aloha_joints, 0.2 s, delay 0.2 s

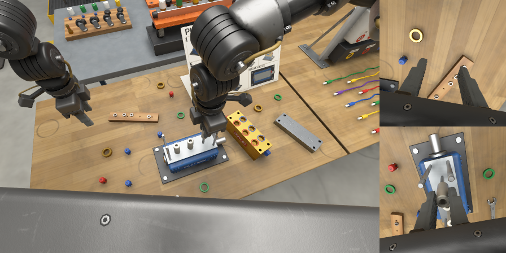R joints 109 1 -108 123 -65 6 98, 369 -30 163, 1 0 -100, -92 -39 -1, 18. L joints 112 52 -121 129 -72 2 96, 411 341 150, 0 0 -100, 92 39 0, 49. Torso joints 742. Base. Head 3 60. Camera 117 3 621, 50 2 -87, 5 -100 0
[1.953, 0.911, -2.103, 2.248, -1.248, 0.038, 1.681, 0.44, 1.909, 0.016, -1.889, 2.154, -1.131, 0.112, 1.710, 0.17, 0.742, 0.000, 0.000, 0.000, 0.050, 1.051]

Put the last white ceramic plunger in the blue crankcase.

[1.953, 0.911, -2.103, 2.249, -1.249, 0.038, 1.681, 0.44, 1.884, 0.019, -1.905, 2.147, -1.125, 0.083, 1.697, 0.00, 0.742, 0.000, 0.000, 0.001, 0.049, 1.051]
